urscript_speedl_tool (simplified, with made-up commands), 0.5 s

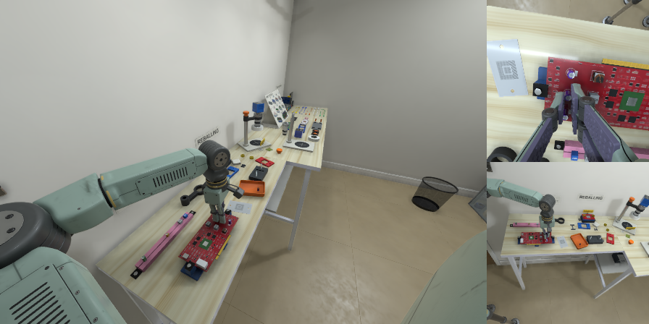R -81 469 408, 0 100 0, -29 0 -96, 9. Base. Camera 521, 0 52 86, 100 0 0

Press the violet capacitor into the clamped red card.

speedl(in_tool([0.000, 0.000, -0.004, 0.00, 0.00, 0.02]), a=5)
rq_move(204)
set_base([0.000, 0.000, 0.000])
